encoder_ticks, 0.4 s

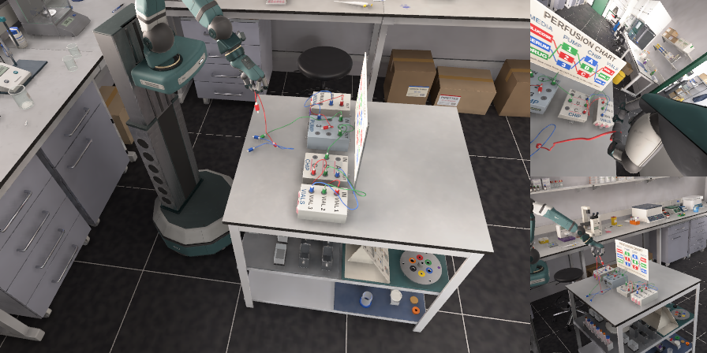R joints 15 3 127 14 0, 513 -103 386, 0 0 -100, 97 -26 0, 0, tips 17 37 106, 23 48 107, 7 45 63. Torso joints 822. Base. Camera 1007 -1030 1173, -30 58 -76, 91 41 -5
2215,2081,3490,2202,2052,0,17,37,106,23,48,107,7,45,63,822,0,0,2048

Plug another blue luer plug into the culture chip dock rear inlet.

2241,2102,3458,2214,2048,1,19,42,104,21,44,104,7,44,63,822,0,0,2048
